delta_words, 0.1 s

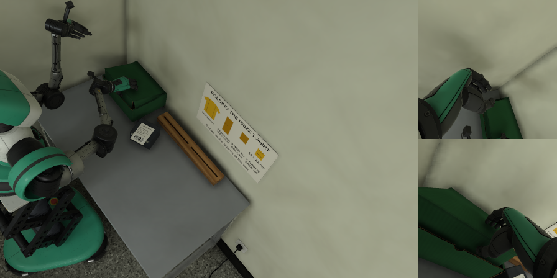R -162 1386 1172, 32 91 26, 69 -41 60, 61, tips 15 7 125, 21 83 125, 4 83 125, -13 83 121, -27 86 109. L -350 1101 1240, 69 63 37, 64 -27 -72, 20, tips 15 -29 124, 21 -64 125, 4 -65 125, -12 -65 121, -28 -68 110. Base. Camera 1534, 16 82 54, 98 -19 0

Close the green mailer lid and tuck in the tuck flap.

R left 2 down 4 near 1 tipnear 1 tipleft 1 open 2t500501500i500505500m500505500r500505500l500504499 L right 1 close 1t500500501i500500500r500500500l500500500 B500500500
